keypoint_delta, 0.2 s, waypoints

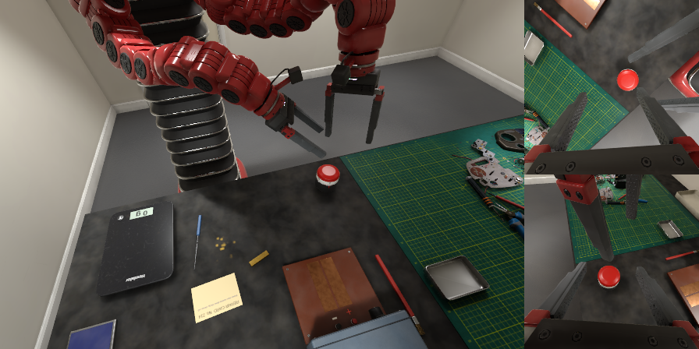R 117 384 435, 76 64 -8, -10 0 -99, 80. L 177 357 421, 6 98 -20, -86 15 49, 80. Camera 1356, -4 76 65, 100 5 0

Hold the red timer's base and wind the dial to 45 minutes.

R500536501499499499499499499 L500536501499499499499499499
